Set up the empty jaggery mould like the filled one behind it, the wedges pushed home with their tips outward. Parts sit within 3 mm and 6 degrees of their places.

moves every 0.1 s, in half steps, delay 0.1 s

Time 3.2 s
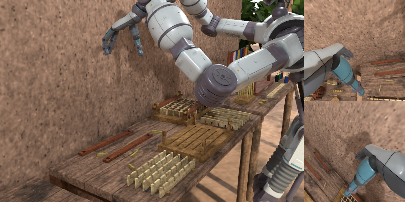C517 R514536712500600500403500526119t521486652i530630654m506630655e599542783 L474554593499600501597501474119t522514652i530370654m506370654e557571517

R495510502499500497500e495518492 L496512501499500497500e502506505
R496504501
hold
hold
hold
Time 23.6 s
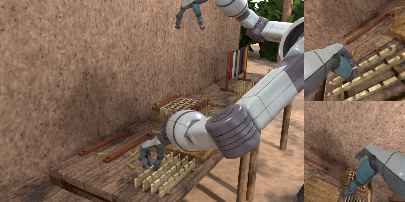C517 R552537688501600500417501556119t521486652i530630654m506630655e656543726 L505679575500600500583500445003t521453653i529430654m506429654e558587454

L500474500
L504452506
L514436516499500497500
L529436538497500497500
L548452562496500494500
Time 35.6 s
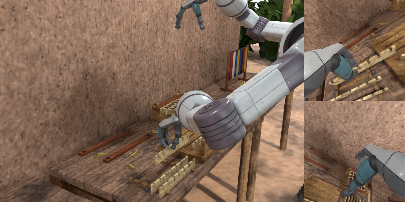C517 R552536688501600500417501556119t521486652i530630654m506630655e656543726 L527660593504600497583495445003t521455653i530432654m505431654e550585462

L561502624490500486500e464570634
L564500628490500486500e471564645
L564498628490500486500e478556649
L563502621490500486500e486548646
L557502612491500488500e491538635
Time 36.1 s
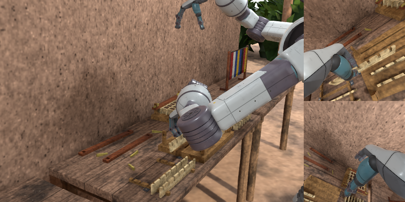C517 R552537688501600500417501556119t521486652i530630654m506630655e656543726 L544660624517598489582480446003t521455653i530432654m505431654e542602496

L550500603493500491500e498528623
L548508592495500492500e505526608
L544514584496500492500e510524595
L540524576
L535528568
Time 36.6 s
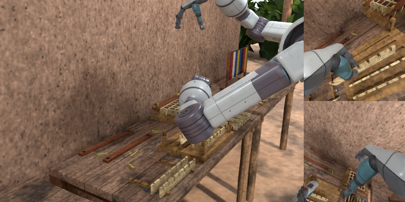C517 R552537688501600500417501556119t521486652i530630654m506630655e656543726 L556662648525595483580470448003t521455653i530432654m505431654e542610526

L531528556
L522524540
L513522522
L505516508
hold
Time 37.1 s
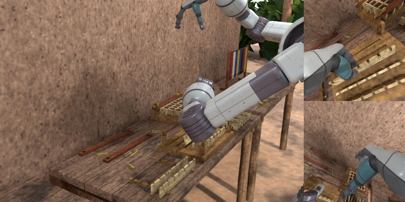C517 R552537688501600500417501556119t521486652i530630654m506630655e656543726 L562668659525595483580470448003t521455653i530432654m505431654e547614540

L498502499
hold
hold
hold
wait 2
L500508500500502500500
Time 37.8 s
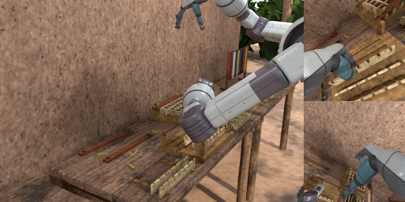C517 R552537688501600500417501556119t521486652i530630654m506630655e656543726 L562669659525595483580470448003t521455653i530432654m505431654e547615539

L499516502
L499520502503502499500
L499514502
L496508501
L494502504
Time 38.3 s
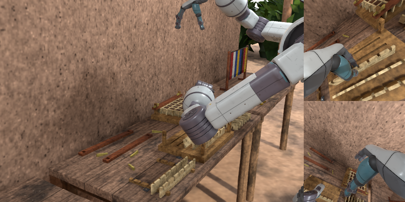C517 R552537688501600500417501556119t521486652i530630654m506630655e656543726 L562672659525596484579470446003t521455653i530432654m505431654e548616539

L496502505
L498504506502500505500
L503504503508500513500e498500493
L511502500512500519500
L515502493515500523500
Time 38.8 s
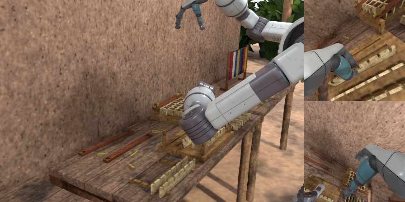C517 R552537688501600500417501556119t521486652i530630654m506630655e656543726 L561673660519597487581477445003t521455653i530432654m505431654e548616539

L516504491516500525500
L514506490515500523500
L512506490512500519500
L506504494507500511500
hold
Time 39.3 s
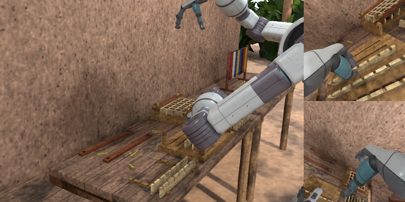C517 R552536688501600500417501556119t521486652i530630654m506630655e656543726 L564674659501600500583499444003t521455653i530432654m505431654e550619533

L500502500
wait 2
Rm500499500
Ri497500500m500482500
Ri494500500m500450485
Ri493500499m502434457
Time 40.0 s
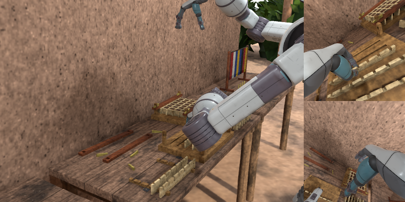C517 R552537688501600500417501556117t521486652i528629654m506617654e656543726 L564674659501600500583499444003t521455653i530432654m505431654e550620532

Ri495500499m503449443
Rm503477458
Rm501494481
Rm500499494
hold
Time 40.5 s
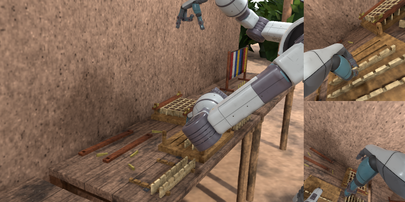C517 R552537688501600500417501556085t521486652i522629653m509554594e656543726 L564674659501600500583499444003t521455653i530432654m505431654e550620532

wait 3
Lt501495499i499504499m501503499
Lt499500500i500501500m500501500
Lt500501500i500499500m500499500
hold
Lt500500499i500499500m500498500
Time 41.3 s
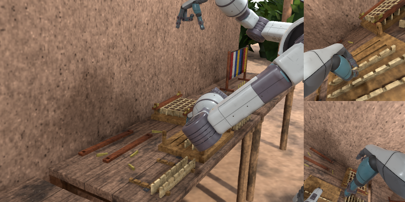C517 R552537688501600500417501556085t521486652i522629653m508555593e656543726 L564674659501600500583499444006t521457653i530431654m506431654e550620532

Lt500501500i500498500m500498500
Lt500505500i500494500m500495500
Lt500507500i500491500m500492500
Lt500505500
Lt500502500
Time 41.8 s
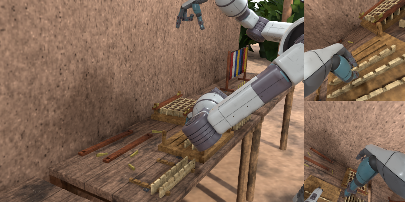C517 R552536688501600500417501556085t521486652i522629653m508555593e656543726 L564674659501600500583499444019t521463653i530423654m505423654e550620532

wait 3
L500498500
L500486500
L500470500e489486502
L495456490e483478494
L487448472
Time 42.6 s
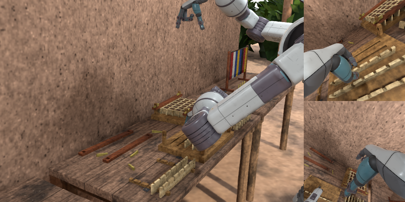C517 R552537688501600500417501556085t521486652i522629653m508555593e656543726 L564671659501600500583499444022t521464653i530421654m505421654e549619532

L478456449
L468476429500500500500
L461494409e484472403
L454500392e487464383
L449498384e491456371
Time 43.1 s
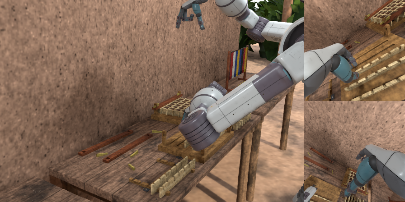C517 R552537688501600500417501556085t521486652i522629653m508555593e656543726 L558663645501600500583500444022t521464653i530421654m505421654e545613518

L448500379500498500500e499452368
L449500377e505444368
L449500377499500502500e511436370
L448500379e517430372
L448502379500500500500e523426377
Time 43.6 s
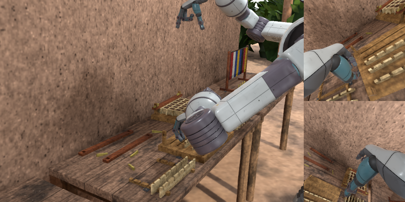C517 R552536688500600500417501556085t521486652i522629653m508555593e656543726 L545663615500600500583501444022t521464653i530421654m505421654e545600485

L448500379e528422382
L446498378500498500500e532416388
L449500382e537416398
L451498389e539418410
L456504397e535424426
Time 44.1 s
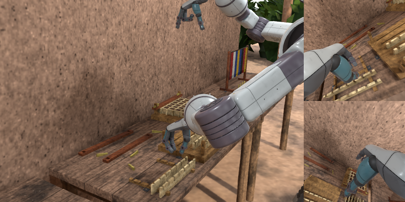C517 R552537688501600500417501556085t521486652i522629653m508555593e656543726 L532663585499600501583501445022t521464653i530421654m505421654e552580456

L463512408500500500500
L469522432
L480538456
L491546478
L495536492
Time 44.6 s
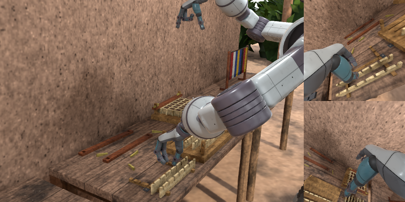C517 R552536688500600500417501556085t521486652i522629653m508555593e656543726 L523668565499600501583501445022t521464653i530421654m505421654e559567443

L498522499
hold
hold
hold
hold
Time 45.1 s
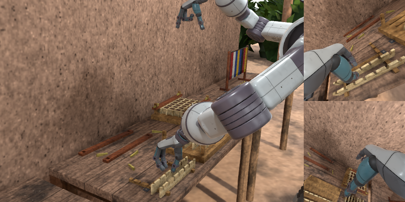C517 R552536688501600500417501556085t521486652i522629653m508555593e656543726 L522673564499600501583501445022t521464653i530421654m505421654e559569444

hold
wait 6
L500510500t500498500i500503500m500503500
L498520499499498497500t500496500i500505500m500504500
L498528499m500505500
L498524499t500497500i500505500m500505500
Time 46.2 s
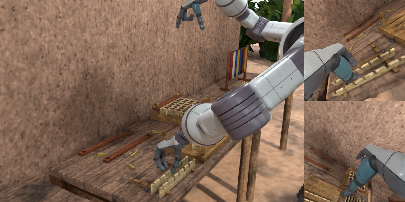C517 R552537688501600500417501556085t521486652i522629653m508555593e656543726 L522675564500600500583501445018t521462653i530423655m505424654e559570444

L500518500t500497500i500505500m500505500
L500510500t500497500i500505500m500505500
Lt500497500i500505500m500505500
L500502500t500497500i500505500m500505500
Lt500501500i499502500m500501500
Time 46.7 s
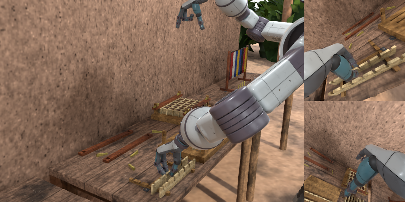C517 R552536688501600500417501556085t521486652i522629653m508555593e656543726 L522679564500600500584500445007t521458653i530431655m505431655e559572445

Lt501496499i499502499m500501499
Lt501490497i499504497m501502498
Lt501487496i500506497m501503498
Lt501489497
Li500507498m500504498
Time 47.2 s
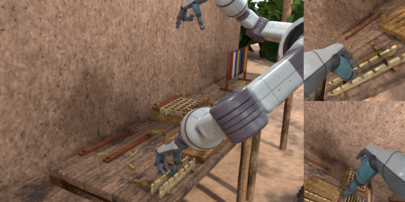C517 R552537688501600500417501556085t521486652i522629653m508555593e656543726 L522679564500600500584500445004t522456653i529432654m506431654e559572445

hold
hold
hold
hold
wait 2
Rt500503501i499490502 L500480500
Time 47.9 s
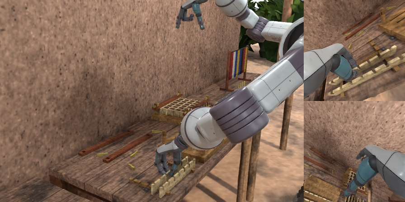C517 R552537688501600500417501556085t521486652i522629653m508555593e656543726 L522679564500600500584500445004t522456653i530432654m506432654e559572445

Rt500506501i500487502 L502460501
Rt500509501i500486501 L503434510
Rt500510500i500489500 L507422522499500497500
Rt500510500i500489500 L513416552497500497500e478492520
Rt500510500i500489500 L523424583496502494500
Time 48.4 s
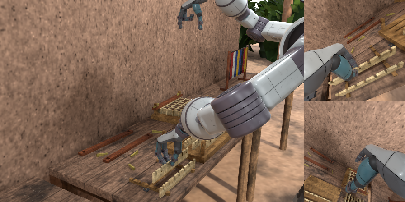C517 R552536688501600500417501556065t522498653i522611654m508555593e656543726 L523665566501600500584499445004t522456653i530432654m506432654e559568444

Rt500510500i500489500 L532450616495502492500
Rt500511500i500490500 L536478630493500489500
Rt500511500i500490500 L539494640491500488500e439586629
Rt500511500i501490500 L539498640493500489500e445578640
Rt500511500i501489500 L541498640493500491500e451570646
